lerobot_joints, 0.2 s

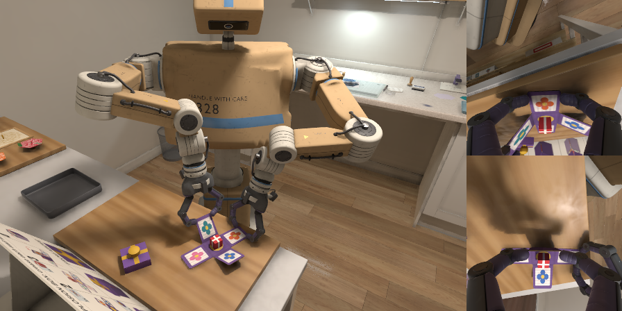R joints 98 8 -107 114 -68 -11 69, 336 -71 943, 17 12 -98, -57 82 1, 44, tips 0 -31 130, 0 30 131. L joints 72 16 -92 111 -69 -33 31, 337 34 893, 23 -33 -92, 82 58 0, 44, tips 0 31 130, 0 -30 130. Torso joints 559. Base. Camera 969 -17 1530, -86 4 -51, 3 100 1
{"right_j1.pos": 98.1, "right_j2.pos": 8.4, "right_j3.pos": -106.6, "right_j4.pos": 113.8, "right_j5.pos": -68.4, "right_j6.pos": -10.7, "right_j7.pos": 69.3, "right_grip.pos": 35, "right_thumb_x.pos": 0.0, "right_thumb_y.pos": -30.5, "right_thumb_z.pos": 130.1, "right_index_x.pos": 0.0, "right_index_y.pos": 30.0, "right_index_z.pos": 130.9, "left_j1.pos": 72.0, "left_j2.pos": 16.3, "left_j3.pos": -91.6, "left_j4.pos": 111.3, "left_j5.pos": -68.6, "left_j6.pos": -33.3, "left_j7.pos": 30.7, "left_grip.pos": 35, "left_thumb_x.pos": 0.0, "left_thumb_y.pos": 31.1, "left_thumb_z.pos": 130.0, "left_index_x.pos": 0.0, "left_index_y.pos": -29.8, "left_index_z.pos": 130.4, "t1.pos": 559.0, "forward.pos": 0.0, "left.pos": 0.0, "turn_left.pos": 0.0}

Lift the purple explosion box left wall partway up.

{"right_j1.pos": 97.7, "right_j2.pos": 8.6, "right_j3.pos": -108.4, "right_j4.pos": 115.5, "right_j5.pos": -67.1, "right_j6.pos": -12.4, "right_j7.pos": 70.3, "right_grip.pos": 23, "right_thumb_x.pos": 0.0, "right_thumb_y.pos": -26.9, "right_thumb_z.pos": 128.5, "right_index_x.pos": 0.0, "right_index_y.pos": 24.4, "right_index_z.pos": 129.2, "left_j1.pos": 71.6, "left_j2.pos": 16.3, "left_j3.pos": -91.9, "left_j4.pos": 111.0, "left_j5.pos": -68.2, "left_j6.pos": -33.7, "left_j7.pos": 30.1, "left_grip.pos": 23, "left_thumb_x.pos": 0.0, "left_thumb_y.pos": 27.7, "left_thumb_z.pos": 128.6, "left_index_x.pos": 0.0, "left_index_y.pos": -25.0, "left_index_z.pos": 129.9, "t1.pos": 560.5, "forward.pos": 0.0, "left.pos": 0.0, "turn_left.pos": 0.0}
